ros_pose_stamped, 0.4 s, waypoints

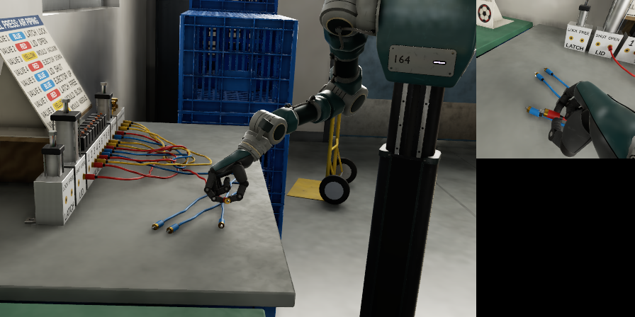R 258 -351 33, 43 25 -87, 49 -87 -1, 0, tips 15 36 106, 19 57 108, 6 45 63, -10 43 56, -22 41 51. Base. Camera 1324 164 492, -87 -40 -28, -43 90 5
pose: {position: {x: 0.2577, y: -0.3506, z: 0.0325}, orientation: {x: -0.935, y: -0.243, z: -0.249, w: 0.071}}
gripper: {position: 0.0000}
thumb: {thumb_x: 0.0153, thumb_y: 0.0364, thumb_z: 0.1056}
index: {index_x: 0.0190, index_y: 0.0574, index_z: 0.1076}
middle: {middle_x: 0.0064, middle_y: 0.0446, middle_z: 0.0634}
ring: {ring_x: -0.0098, ring_y: 0.0427, ring_z: 0.0562}
little: {little_x: -0.0222, little_y: 0.0413, little_z: 0.0510}
base: {forward: 0.0000, left: 0.0000, turn_left: 0.000}

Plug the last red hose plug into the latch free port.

pose: {position: {x: 0.2899, y: -0.3476, z: 0.0366}, orientation: {x: -0.949, y: -0.184, z: -0.248, w: 0.057}}
thumb: {thumb_x: 0.0225, thumb_y: 0.0629, thumb_z: 0.0858}
index: {index_x: 0.0241, index_y: 0.0318, index_z: 0.0874}
middle: {middle_x: 0.0065, middle_y: 0.0450, middle_z: 0.0627}
ring: {ring_x: -0.0099, ring_y: 0.0427, ring_z: 0.0558}
little: {little_x: -0.0220, little_y: 0.0413, little_z: 0.0506}
base: {forward: 0.0000, left: -0.0001, turn_left: 0.000}
